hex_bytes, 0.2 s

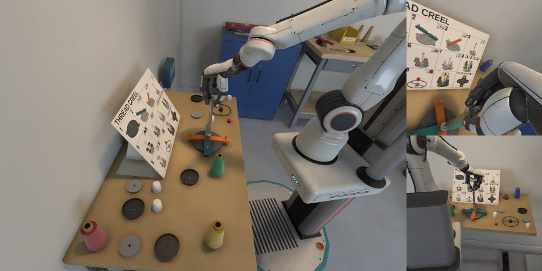R 72 432 697, -1 100 2, -74 -2 67, 16, tips 21 47 176, 34 85 178, 8 84 178, -15 61 79, -31 60 72. Base. Camera 666, 5 66 75, 100 -8 0

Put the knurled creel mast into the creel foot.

8038047FB7F57FBA60FE3800800800800800800800800800800800800800800800800800800
